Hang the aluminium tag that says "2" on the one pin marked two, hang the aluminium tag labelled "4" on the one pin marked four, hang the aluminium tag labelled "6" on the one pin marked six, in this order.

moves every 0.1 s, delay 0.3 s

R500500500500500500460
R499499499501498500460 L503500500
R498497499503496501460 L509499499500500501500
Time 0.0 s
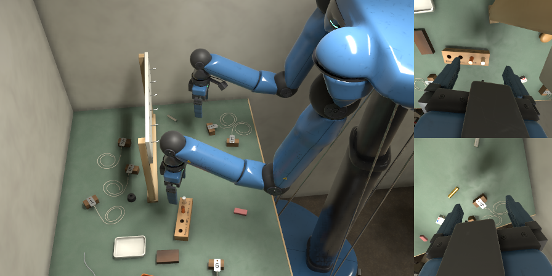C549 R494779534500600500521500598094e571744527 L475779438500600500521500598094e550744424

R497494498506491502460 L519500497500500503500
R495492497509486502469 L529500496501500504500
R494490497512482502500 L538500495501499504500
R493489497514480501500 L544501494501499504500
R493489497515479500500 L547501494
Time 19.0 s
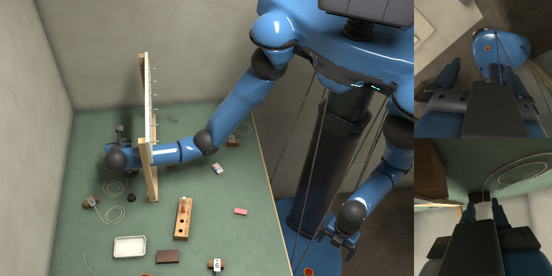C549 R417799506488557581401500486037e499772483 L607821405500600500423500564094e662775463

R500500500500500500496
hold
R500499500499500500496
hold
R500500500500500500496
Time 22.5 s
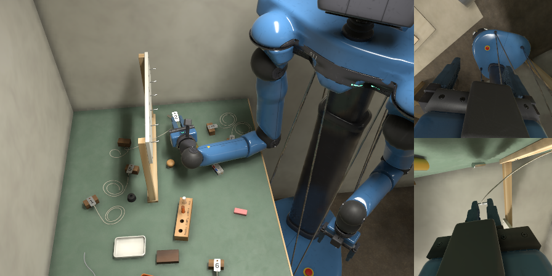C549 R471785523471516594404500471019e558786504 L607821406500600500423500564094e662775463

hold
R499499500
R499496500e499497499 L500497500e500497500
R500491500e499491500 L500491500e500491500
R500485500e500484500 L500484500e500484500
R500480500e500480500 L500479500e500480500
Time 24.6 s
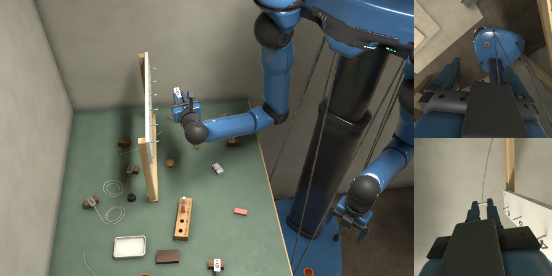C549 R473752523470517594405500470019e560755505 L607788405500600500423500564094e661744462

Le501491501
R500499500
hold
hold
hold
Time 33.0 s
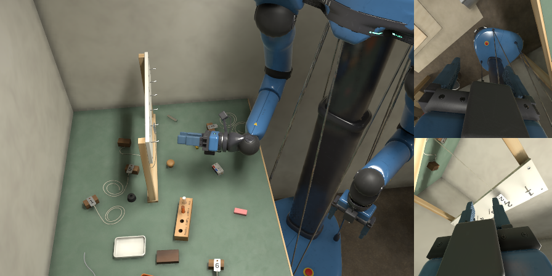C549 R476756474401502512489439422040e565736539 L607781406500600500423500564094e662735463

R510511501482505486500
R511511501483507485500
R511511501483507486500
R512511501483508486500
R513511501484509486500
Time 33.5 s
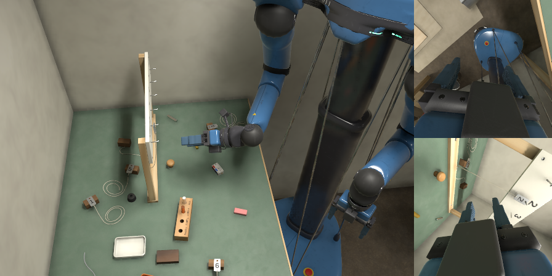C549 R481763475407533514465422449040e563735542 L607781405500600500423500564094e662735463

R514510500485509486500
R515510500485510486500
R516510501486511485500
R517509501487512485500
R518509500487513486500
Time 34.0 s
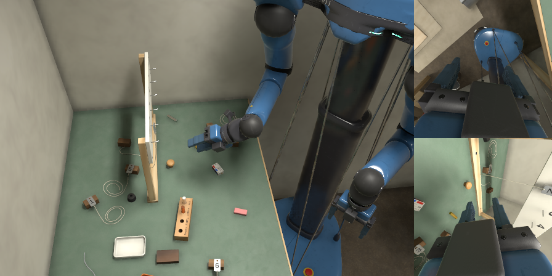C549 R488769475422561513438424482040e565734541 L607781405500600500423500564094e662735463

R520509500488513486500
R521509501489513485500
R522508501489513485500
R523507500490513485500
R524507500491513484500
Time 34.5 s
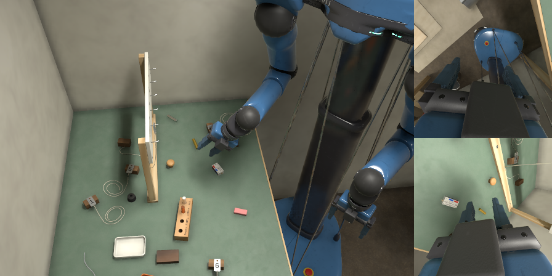C549 R499775476445583511419444517040e569735539 L607781405500600500423500564094e662735463

R524507500492513484500
R526506500493513484500
R527505500494513484500
R525504500495512485500
R522503500496511486500
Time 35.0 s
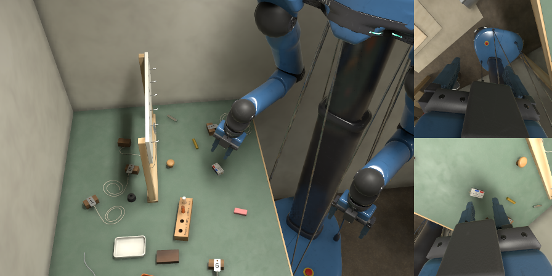C549 R512779476474596505415475547040e575734535 L607781405500600500423500564094e662735463

R516502500497508490500
R510501499499504494500
R505501500500502497500
hold
R500500500
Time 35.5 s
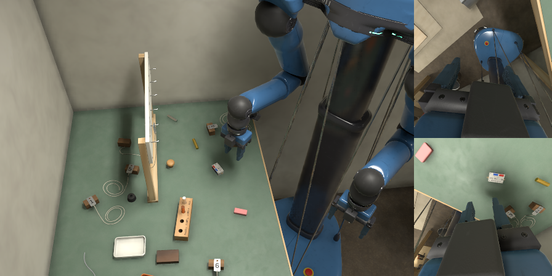C549 R524780476498600500423498564040e580734532 L607781405500600500423500564094e662735463

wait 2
B500500496
B500500489
B499501481
B499501474
B499501466
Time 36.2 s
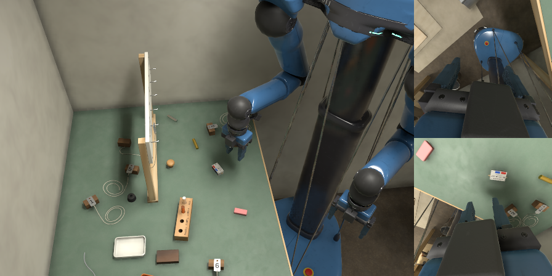C549 R525781476500600500424500565040e580734532 L607781405500600500423500564094e662735462

B498501459
B498502453
B498502447
B498502441
B497502435
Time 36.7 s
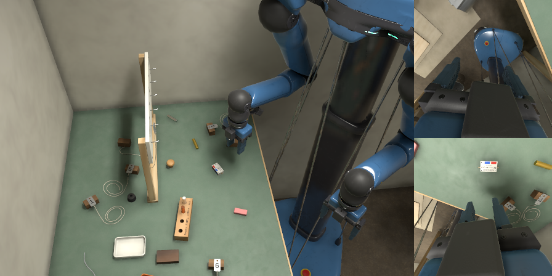C549 R525781485500600500432499573040e587734534 L599781405500600500431500572094e660735456

B497502431
B497502428
B497502425
B497503422
B497503421
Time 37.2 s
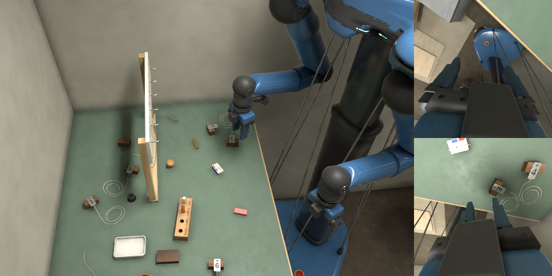C549 R531781503500600500451500587040e602734536 L584781408500600500450500587094e655735443

B497503420
B497502419
B497502420
B497503422
B497503423
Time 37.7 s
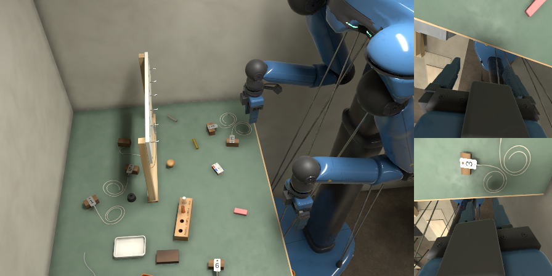C549 R543781523500600500479500598040e621734534 L565781417500600500478500598094e643735429

B498502426
B498502430
B497503434
B497502439
B498501444
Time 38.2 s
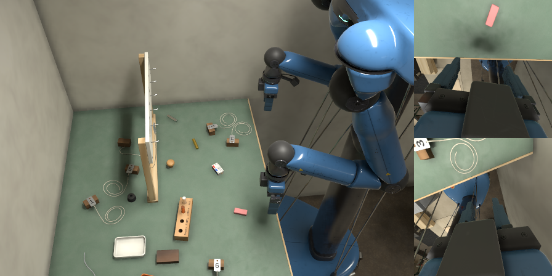C549 R561781539500600500510500600040e639734526 L551781431500600500509500600094e628735419

B498501451
B498502457
B499502464
B499501471
B499500479
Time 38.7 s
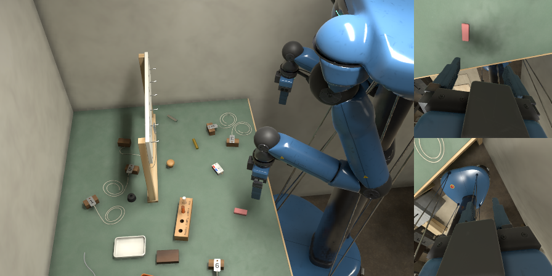C549 R577781547500600500532500595040e650734516 L543781444500600500531500595094e616735415

B499500486
L501499500
hold
hold
hold
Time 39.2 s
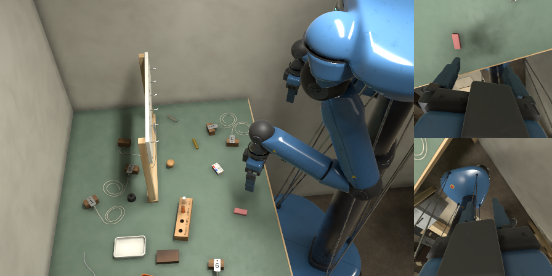C549 R585781549500600500542500591040e654734511 L540781451500600500541500591094e610735414

L498500504500505501460
L496499510501511501460
L494498517501519502460
L491498524501527504500
L488498531502533505460
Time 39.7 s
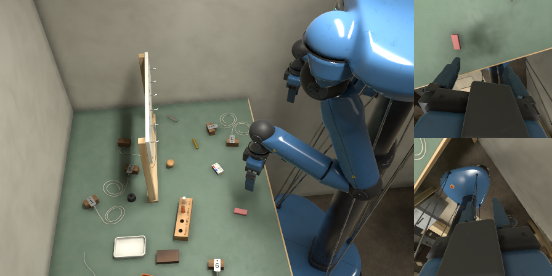C549 R585781549500600500542499591040e654734511 L540781451499600500544500590094e609735413

L486497535502536505473
L485497538502536505500
L485497540502536505500
L485496542502537506500
L484496544502537507500
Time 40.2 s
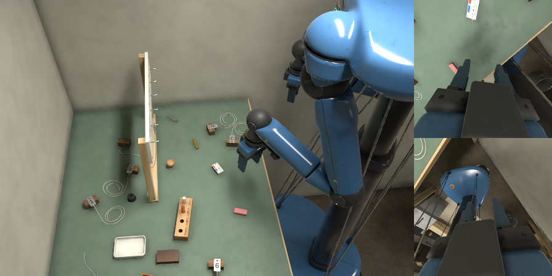C549 R585781549500600500542499591040e654734511 L535780466493600505583503555054e596740411

L483496546501537507500
L483496547500537507500
L482496549499537507500
L482497551498537506500
L482499550497537505500
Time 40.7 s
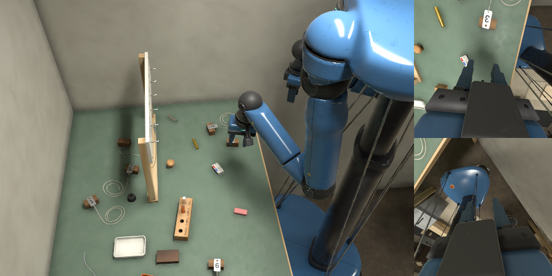C549 R585781549500600501542499591040e654734511 L526778490488598514598514487040e579746422

L482502549495536505500
L484508547493535503500
L486513542492533500500
L491520528491526497500
L496524514490519496500
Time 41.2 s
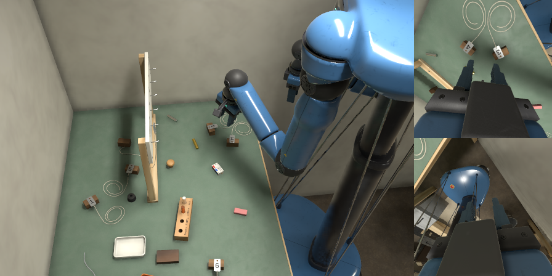C549 R585781549500600501542499591040e655734511 L516777518489598516563520425040e563746445

L499520503492511496500
L500513499495505497500
L501507498
hold
L500500500500500500500
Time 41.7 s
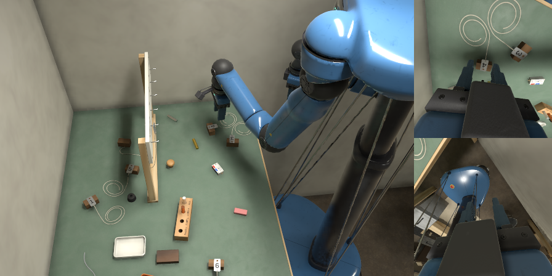C549 R585781549500600500542500591040e655734511 L512788531499600502524502403040e553741462

hold
hold
L500503499500500500496
L499507498500499500500
L497513496500498500500
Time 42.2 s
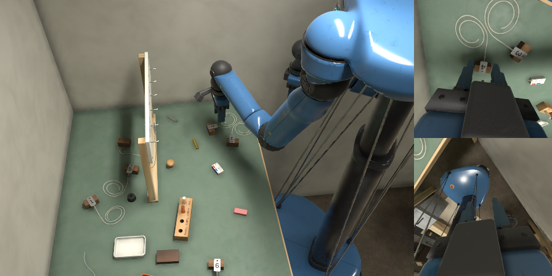C549 R585781549500600500542500591040e654734511 L512790531500600500523500403040e553741463

L496518495500498500500
L497519497500498500500
L499518499
L500514500
L500508500
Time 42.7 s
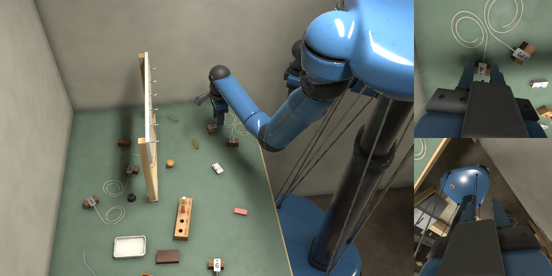C549 R585781549500600500542500591040e654734511 L511795530500600500525500403036e553741462

L500503500
L500501500
hold
L500500500500500500464
hold
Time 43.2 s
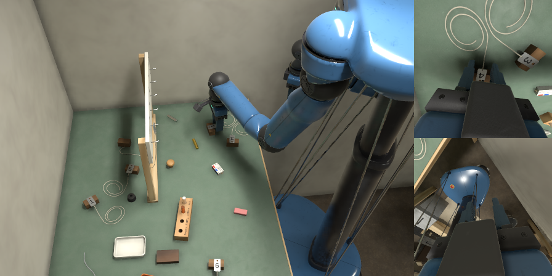C549 R585781549500600500542500591040e654734511 L510802529500600500526500403036e553741462

hold
hold
hold
hold
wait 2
L500499500
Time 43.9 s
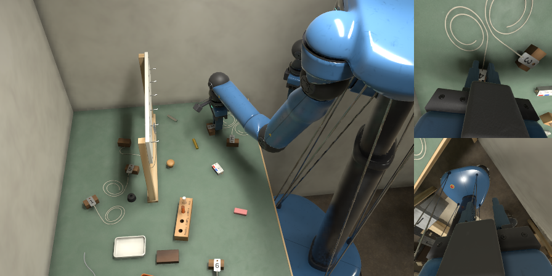C549 R585781549500600500542500591040e654734511 L510802529500600500526500403019e553741462

L500496500502500501500
L500491500503500502500
L499484501505500504500
L498478502507501507500
L497475502507501511500
L497473502507501513500
L497471501507501514500
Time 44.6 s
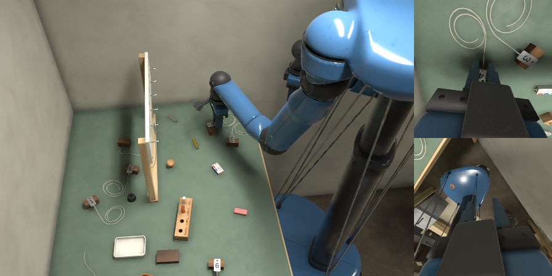C549 R585781549500600500542500591040e654734511 L510798530496600505526505404019e554742459

L497471501506500514500
L496474501505500513500
L497478501504501511500
L498484501503500508500
L499490501502500505500
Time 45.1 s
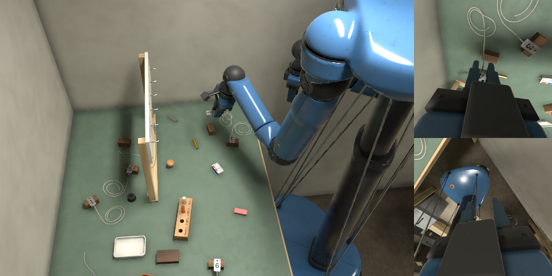C549 R585781549500600500542500591040e654734511 L508782531473595518521524405019e561745451

L499495500
hold
L500500500
hold
hold
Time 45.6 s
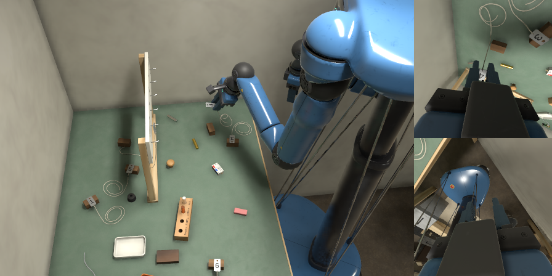C549 R585781549500600500542500591040e654734511 L507774531461589523516532407019e563746448

L500496500501500502500
L500492501502500504500
L499483501503500507500
L497472501505500511500
L497464501506500514500
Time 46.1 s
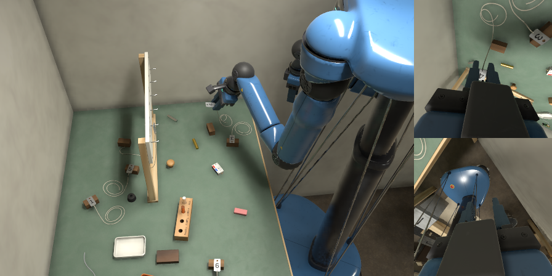C549 R585781549500600500542500591040e654734511 L507774531460589524516532407019e563746448

L497460501506499516500
L496458501507499516500
L497456502508499516500
L497455501508498517500
L496454500507498517500
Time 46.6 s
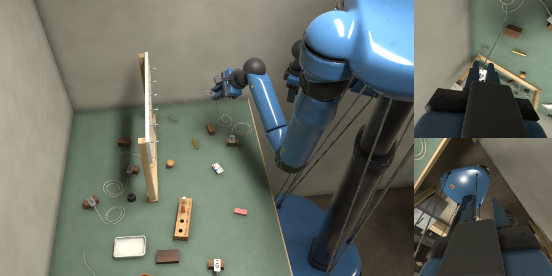C549 R585781549500600500542500591040e654734511 L506758532442575531508543410019e566746445

L495454499507497516500
L494453498508496516500
L489456494507495516500
L484463488504493515500
L479482483499490513500
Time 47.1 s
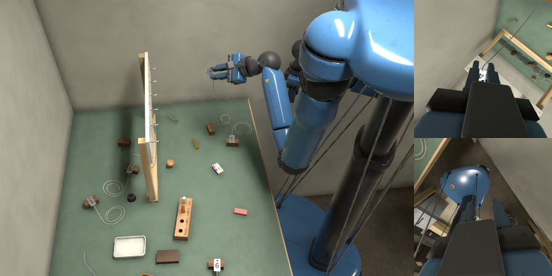C549 R585781549500600500542500591040e654734511 L504732532421549538495557418019e567746444

L475504480493489511500
L477518480489490509500
L480525482487492508500
L482527484485493508500
L483526485485493507500
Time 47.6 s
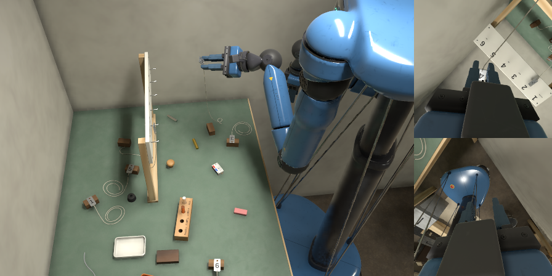C549 R585781549500600500542500591040e654734511 L494719525407525526492556418019e567746444

L483526486485494507500
L482525486485494507500
L481524486485494507500
L479523486485494506500
L477520488486494506500
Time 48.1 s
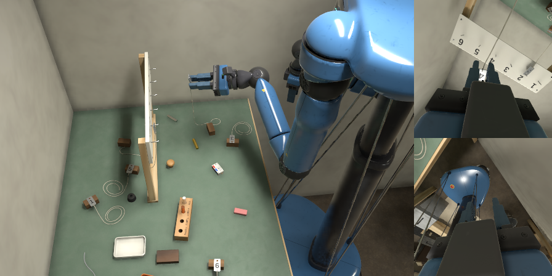C549 R585781549500600500542500591040e654734511 L484733516401514507498531405019e568747439

L476515489488494505500
L479509493492495503500
L484503496496496502500
L491500498498498501500
hold
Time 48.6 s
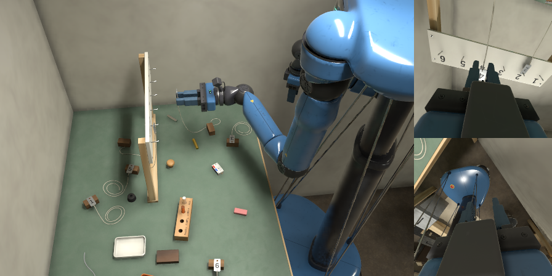C549 R585781549500600500542500591040e654734511 L471745509400502493507504400019e566747442

hold
hold
hold
hold
hold
